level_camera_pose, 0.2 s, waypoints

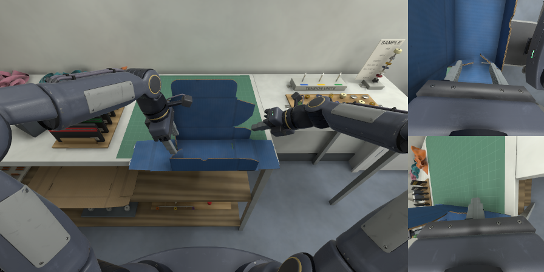R 187 516 491, -62 68 39, 75 66 4, 0. L -97 482 399, 22 98 2, 1 2 -100, 64. Base. Head 0 49. Camera 1378, 0 75 66, 100 0 0
R547629373438568539575566504000 L476621350522598502501502400064 B500500500 E500500

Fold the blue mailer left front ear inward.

R543634374440569540576565500000 L476624350521598500501499400066
